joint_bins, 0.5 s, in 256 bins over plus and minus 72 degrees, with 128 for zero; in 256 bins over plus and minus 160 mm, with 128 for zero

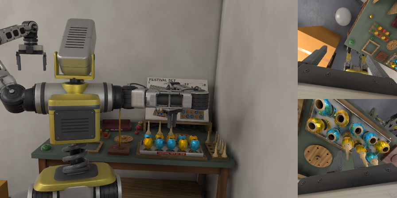R joints 87 118 -86 121 -88 90 -25, 220 -497 142, 1 0 -100, -47 88 0, 26. L joints 139 37 -109 78 -54 110 -140, 430 222 423, 0 0 -100, -2 -100 0, 110. Torso joints 385. Base. Camera -972 -19 547, 94 -27 -20, -27 -96 4

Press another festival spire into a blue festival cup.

123 142 147 113 137 141 101 60 128 128 128 127 128 128 128 255 127 128 128 128
